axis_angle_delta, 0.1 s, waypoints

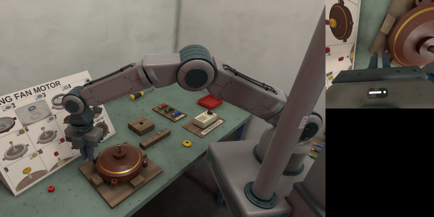R 158 664 62, -1 0 -100, -38 -93 1, 12. Camera -416 515 590, 85 -16 -51, -16 -99 5

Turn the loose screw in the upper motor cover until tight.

position: 1.2 -0.7 0.0; rotation: -0.11 -0.01 0.99 0.3
